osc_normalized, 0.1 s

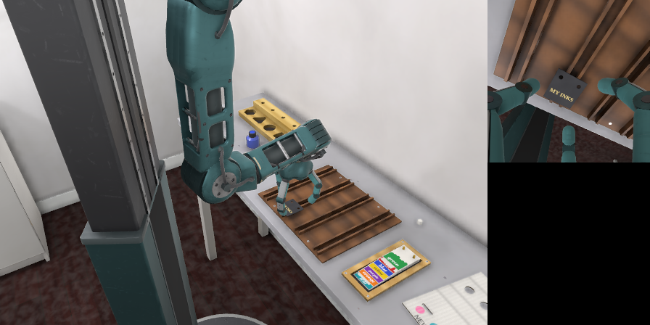R 228 203 48, 0 0 -100, 50 -87 0, 84, tips 0 -50 153, 44 25 153, -44 25 153. Base. Camera 151 -603 752, -5 81 -58, 100 2 -5

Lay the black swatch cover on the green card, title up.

[-0.001, 0.000, -0.042, 0.000, 0.000, 0.000, -0.14, 0.000, 0.000, 0.000, 0.000, 0.000, 0.000, 0.000, 0.000, 0.000, 0.000, 0.000, 0.000]
